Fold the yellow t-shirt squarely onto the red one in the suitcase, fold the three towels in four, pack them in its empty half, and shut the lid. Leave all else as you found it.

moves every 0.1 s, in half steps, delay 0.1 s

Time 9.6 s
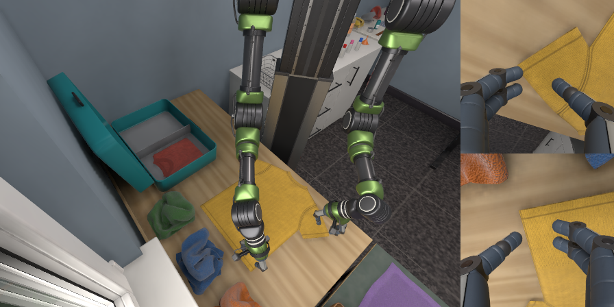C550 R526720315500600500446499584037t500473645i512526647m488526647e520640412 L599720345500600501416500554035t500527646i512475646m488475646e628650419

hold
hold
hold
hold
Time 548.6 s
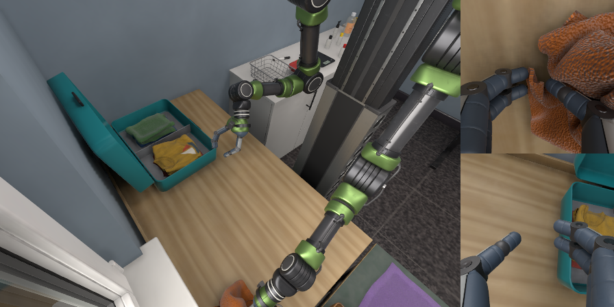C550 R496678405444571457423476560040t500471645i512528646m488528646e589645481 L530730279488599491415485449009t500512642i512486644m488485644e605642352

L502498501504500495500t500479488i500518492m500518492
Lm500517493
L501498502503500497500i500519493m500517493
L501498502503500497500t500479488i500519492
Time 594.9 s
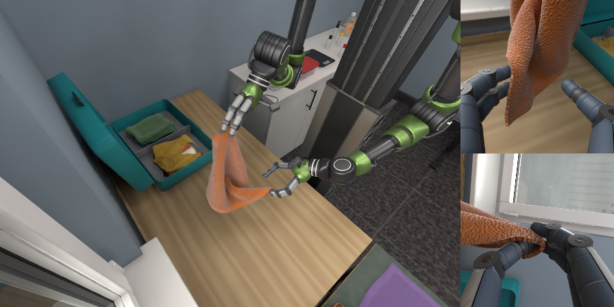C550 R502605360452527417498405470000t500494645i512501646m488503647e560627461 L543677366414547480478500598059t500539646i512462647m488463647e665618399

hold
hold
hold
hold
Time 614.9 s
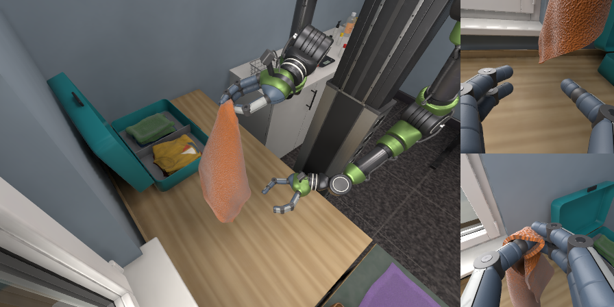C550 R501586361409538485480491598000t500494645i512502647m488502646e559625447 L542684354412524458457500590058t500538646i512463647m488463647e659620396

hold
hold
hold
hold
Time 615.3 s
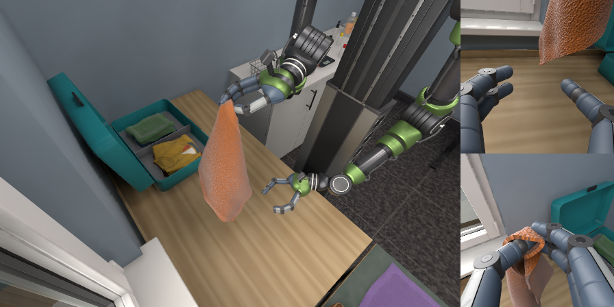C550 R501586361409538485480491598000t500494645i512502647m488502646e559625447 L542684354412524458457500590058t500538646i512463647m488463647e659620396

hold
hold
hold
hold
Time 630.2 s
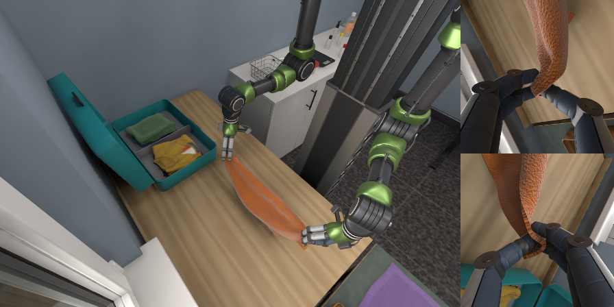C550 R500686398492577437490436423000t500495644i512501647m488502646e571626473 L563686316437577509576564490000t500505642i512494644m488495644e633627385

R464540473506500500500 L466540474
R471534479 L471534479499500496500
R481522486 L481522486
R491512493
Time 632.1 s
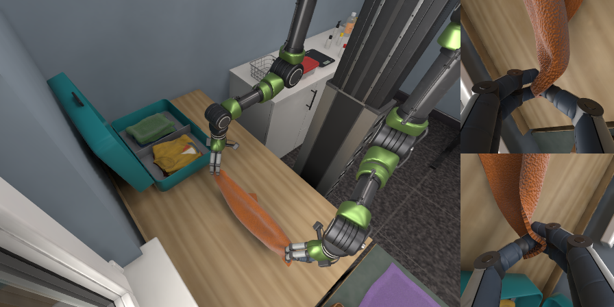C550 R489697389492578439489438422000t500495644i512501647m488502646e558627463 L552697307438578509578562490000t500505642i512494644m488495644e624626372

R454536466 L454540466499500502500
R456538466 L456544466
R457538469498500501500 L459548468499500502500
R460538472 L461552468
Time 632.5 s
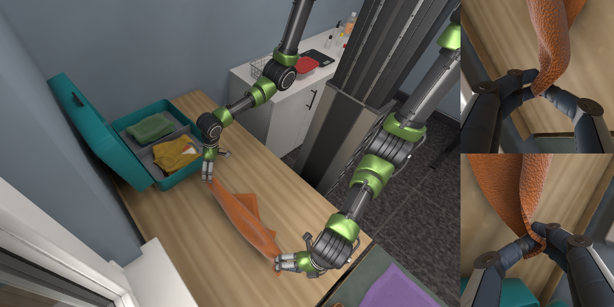C550 R481703383492578438490437423000t500495644i512501647m488502646e550625456 L544704302438578509577563490000t500505642i512494644m488495644e617625363

R462538472 L463556471499500502500
R464538473 L464558473
R466538474 L465556475
R467534476 L469552477499500502500
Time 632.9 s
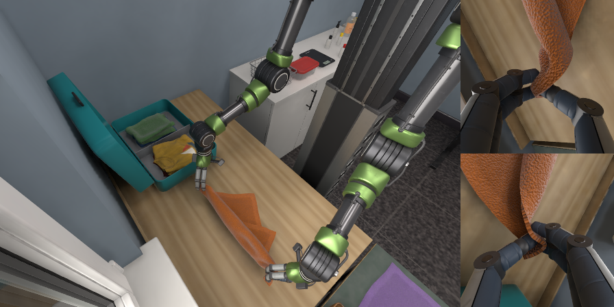C550 R475710379492577437490437423000t500495644i512501647m488502646e541623450 L538713297437577509576564490000t500505642i512494644m488495644e609621354

R471530479498500499500 L473546480
R476526483 L478540481
R484518489 L484526489
hold
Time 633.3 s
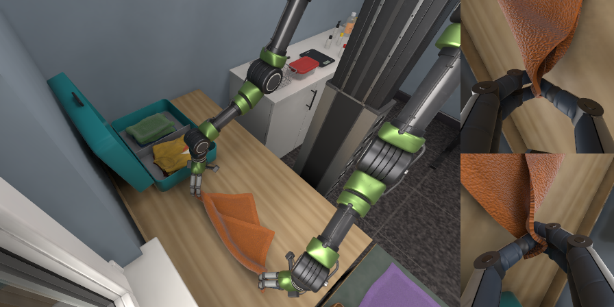C550 R471715375492577436489436424000t500495644i512501647m488502646e534620445 L534721293436577509576564490000t500505642i512494644m488495644e601616344

hold
hold
hold
hold
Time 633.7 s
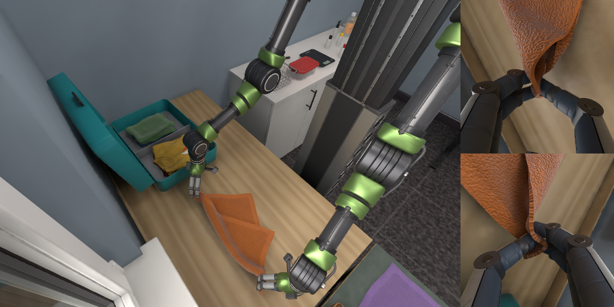C550 R471715375492577436489436424000t500495644i512501647m488502646e534620444 L533721293436577509576564490000t500505642i512494644m488495644e600615344

hold
hold
Lt500478486i500518491m500519490
Lt500483491i500514494m500514493
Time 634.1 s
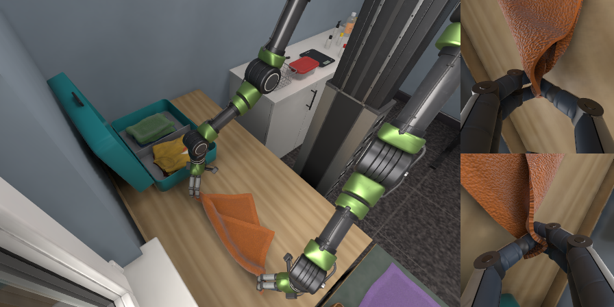C550 R471715375492577436489436424000t500495644i512501647m488502646e534619444 L533721293436577509576564490000t500505642i512494644m488495645e600615343

Lt500486493i500511495m500512494
Lt500491496i500507497m500508497
Lt500501501i500499500m500499500
Lt500508503i500494502m500493502
Lt500510503i500493502m500492501
Lt500509503i500494502m500493501
Lt500507502i500494501m500494501
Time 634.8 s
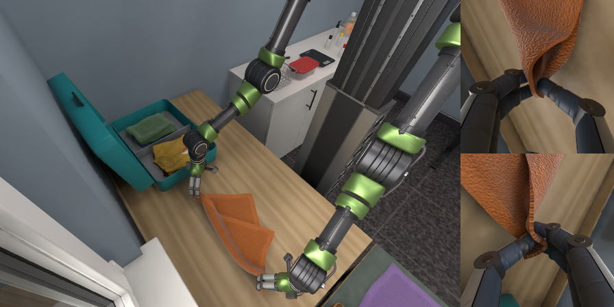C550 R471715375492577436489436424000t500495644i512501647m488502646e534619444 L533721293437577509576564490006t500512645i512489646m488489646e600615343

Lt500504500
Lm500498500
hold
L502496501t500503500i500497500m500496500
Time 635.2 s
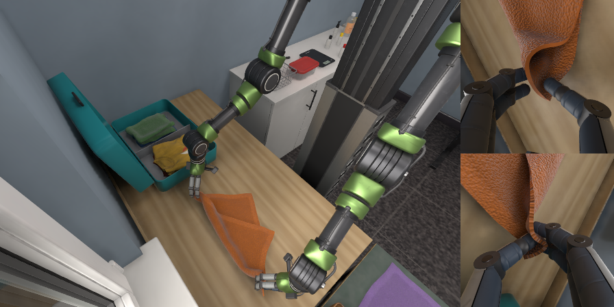C550 R471715375492577436489436424000t500495644i512501647m488502646e534619444 L533721293437577509576564490016t500517645i512484647m488484647e600615343

L506494500t500503500i500497500
L509492498t500504500i500496500m500496500
L518486497t500505500i500495500m500495500
L524478495500498500500
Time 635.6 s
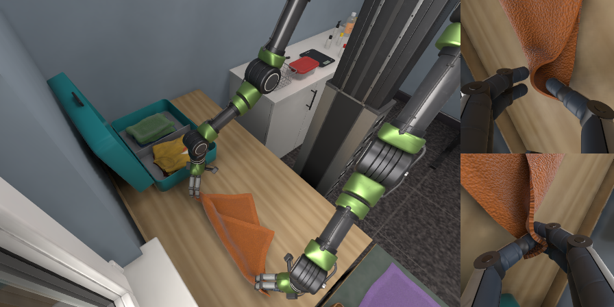C550 R471715375492577436489436424000t500495644i512501647m488502646e534619444 L534721293437577509576564490023t500521645i512481647m488481647e601616344

L534470499501496498500t500505500i500495500m500495500
L539464509500494494500t500502500i500498500m500498500
L540460526498486485500
L537456544499480475500t500499500m500501500
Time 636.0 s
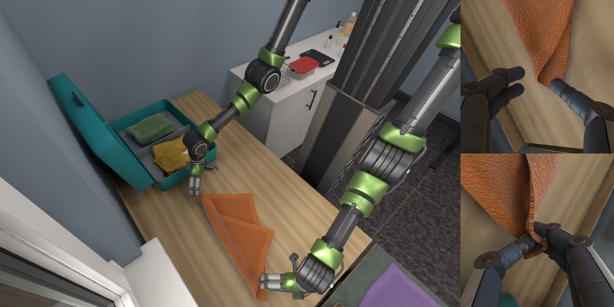C550 R471715375492577436489436424000t500495644i512501647m488502646e534619444 L539716293438578507577563491032t500525645i512476647m488476647e608620351

L532460561499474468500
L525466572499472466500
L518478582501474469500
L511490586502476471500i500501500m500501500
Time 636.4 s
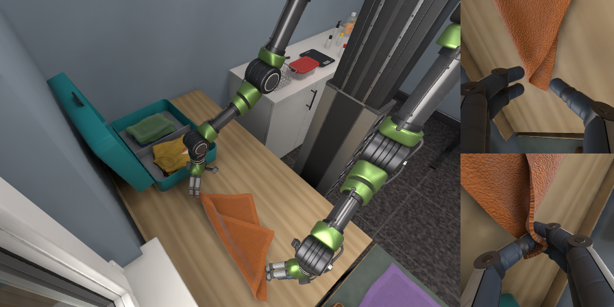C550 R471715375492577436489436424000t500495644i512501647m488502646e533619444 L544711302451587499587549502030t500524645i512476647m488477647e613624362

L506504589504478472500
L499512589506478473500
L496518593506480473500
L496518593507480475500i500501500
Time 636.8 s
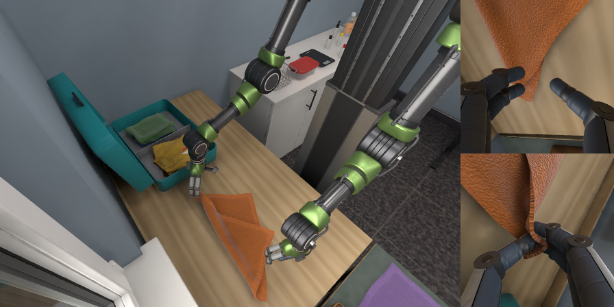C550 R471715375492577436489436424000t500495644i512501647m488502646e533619444 L545711316465594495593535515030t500524645i512477647m488478647e612624366

L496520593505480474500t500499500
L495520590505478474500
L495524584506480473500
L494526577507482475500
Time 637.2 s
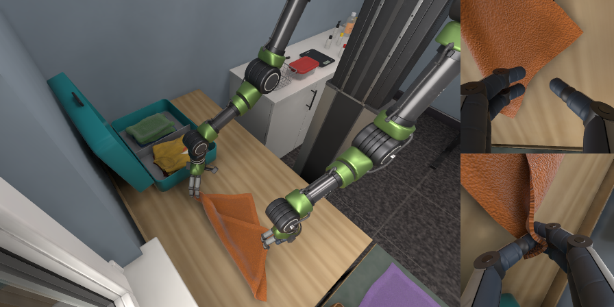C550 R471715375492577436489436424000t500495644i512501647m488502646e533619444 L545715330480598495594521526028t500523645i512478647m488478647e608624367

L496530563507488477500
L498532549507492483500
L499524531
hold
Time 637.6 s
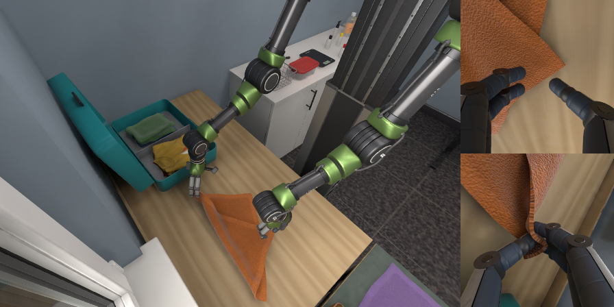C550 R470715375492577436489436424000t500495644i512501647m488502646e533619444 L544720340492600497594508533028t500523645i512478647m488478647e601622366

L502504507501500498500
hold
L502498501
hold
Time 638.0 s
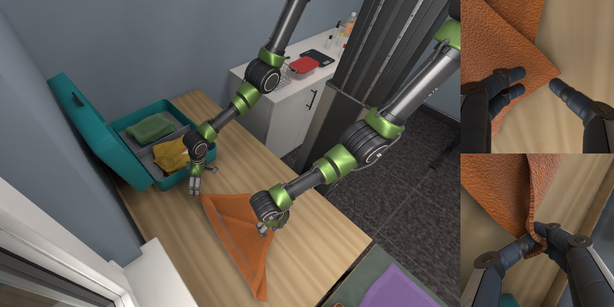C550 R471715375492577436489436424000t500495644i512501647m488502646e534619444 L544721341494600498594507534028t500523645i512478647m488478647e600621366

hold
hold
L500498500
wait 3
L506502502500498500500t500501500i500499500m500499500
L508506502500494500500t500503500i500497500m500497500
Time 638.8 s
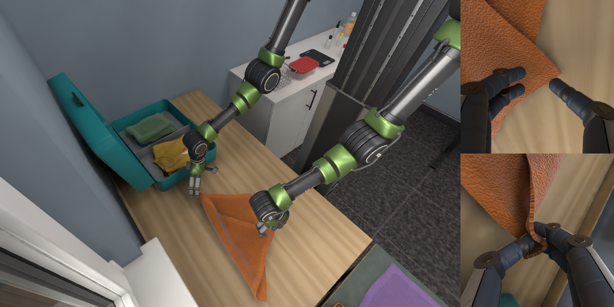C550 R471715375492577436489436424000t500495644i512501647m488502646e533619444 L544721341494600498594507534028t500523645i512478647m488478647e600621366

L513512504500488500500
L515514504500484500500t500504500i500496500m500496500
L517516505501480498500
L517516505501480498500t500504500i500496500m500496500
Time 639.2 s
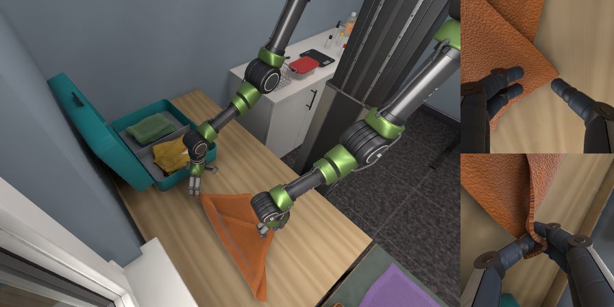C550 R471715375492577436489436424000t500495644i512501647m488502646e533619444 L545723341494600497592507539035t500527645i512475647m488474647e601621366

L515518504501480498500
L513518504500482500500m500498500
L512518503
L508518502
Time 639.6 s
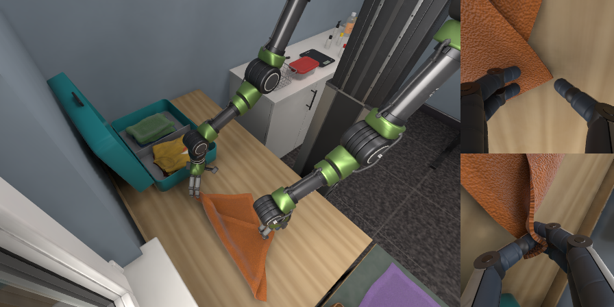C550 R471715375492577436489436424000t500495644i512501647m488502646e533619444 L547726342495600497587506549041t500530645i512471647m488471647e600621365

L506518502
L503516503500498500500
hold
hold
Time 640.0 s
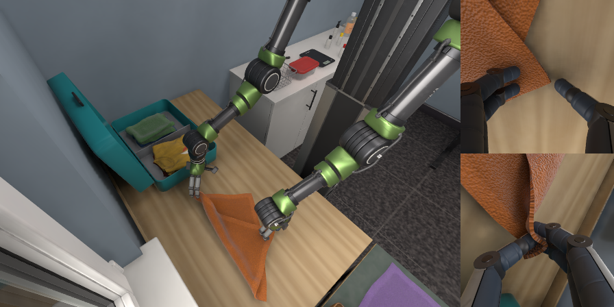C550 R471715375492577436489436424000t500495644i512501647m488502646e533619444 L548729342495600497586506551042t500530645i512471647m488471647e599620364

L502502501
L502500501
hold
Li500501499
L501500502
L501502502
L499502504t500495500i500504500m500505500
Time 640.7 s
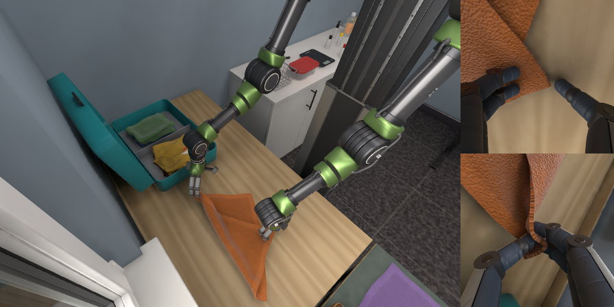C550 R471715375492577436489436424000t500495644i512501647m488502646e533619444 L548729342495600497586506551042t500530645i512471646m488471647e598620364

L498502501
L498500499m500505500
L498500499t500496500i500504501m500505500
L498500499t500495500i500504501m500505500
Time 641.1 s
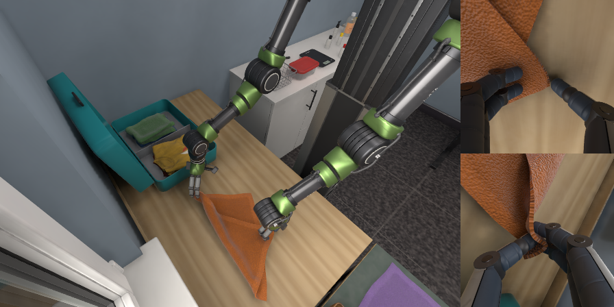C550 R471715375492577436489436424000t500495644i512501647m488502646e533619444 L547729342495600497586506551032t500525645i512475646m488476647e597620364

L496500499499500502500m500505500
L497502497t500495500i500505500m500506500
L497502497t500496500i500505500
L499500498499500502500t500495500i500505500m500506500
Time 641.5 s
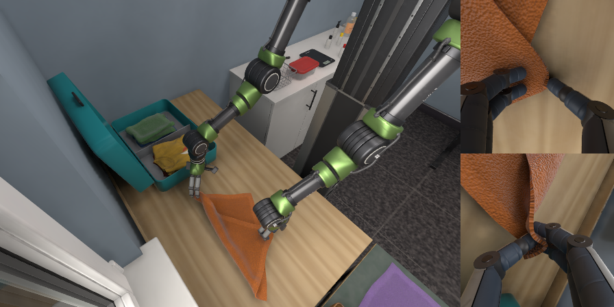C550 R471715375492577436489436424000t500495644i512501647m488502646e533619444 L546729342494600496586507551022t500519645i512480646m488481647e597620364

L498500499499500504500t500496500i500504500
L498500499t500495500i500504500m500506500
L498502499497500503500i500504500
L499502498497500503500t500495500i500504500m500505499
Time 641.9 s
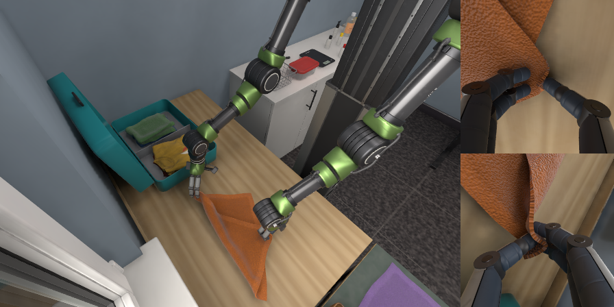C550 R471715375492577436489436424000t500495644i512501647m488502646e533619444 L545729341492600496586509551012t500514645i512484646m488487647e597620364

L499502498496500505500i500504500
L498500499i500504501m500503500
L500500500499500504500i500504501
Lt500489495i500507497m500508497
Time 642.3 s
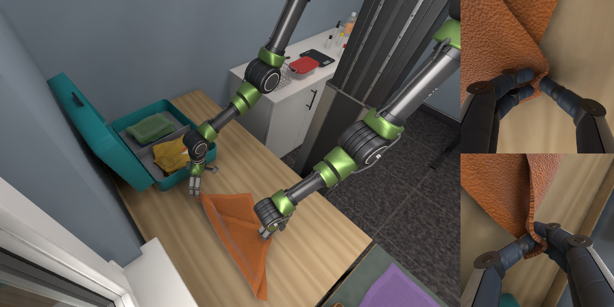C550 R471715375492577436489436424000t500495644i512501647m488502646e533619444 L544729341490599494585512551005t500511645i512489647m488490647e598620364

Lt500479489i500514493m500516493
Lt500471482i500521488m500523488
Lt500474483i500521489m500523488
Lt500475483m500522488
hold
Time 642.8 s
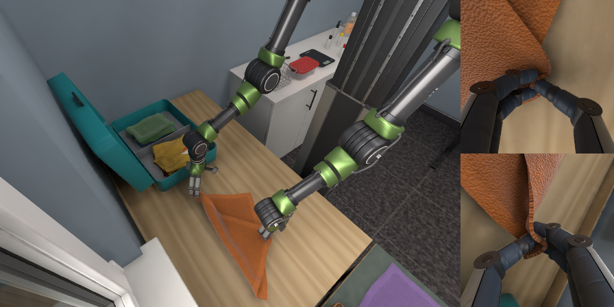C550 R471715375492577436489436424000t500495644i512501647m488502646e533619444 L544730341489599494585512551000t500504642i512492644m488494645e599620364

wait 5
R501494502 L501488498498498501500
R503490503502502501500 L497476495497496503500
R505486506504504501500 L495462490494492505500
R507482506506506500500 L493454488494490505500
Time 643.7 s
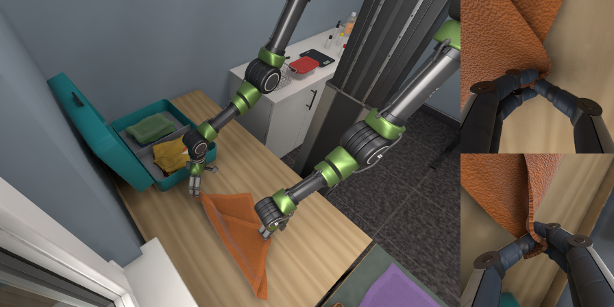C550 R471714376492577437489436424000t500495644i512501647m488502646e534620445 L544727340488599493584514552000t500504642i512493644m488494645e601622366

R508480509506506500500 L492448485493488509500
R508476509506508500500 L490444485493486510500
R507474510506508500500 L487444482494486513500
R510470509506510500500 L487444480494484513500
